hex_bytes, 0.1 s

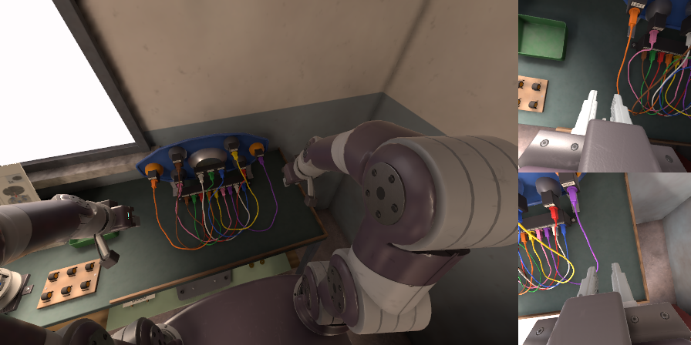R 104 500 411, -14 90 41, 96 2 29, 25. L -358 509 266, -10 90 42, 96 -2 28, 25. Base. Camera 699, 0 75 67, 100 0 0

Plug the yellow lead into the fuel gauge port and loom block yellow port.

800800800800800800BD0800800800800800800BB6800800800
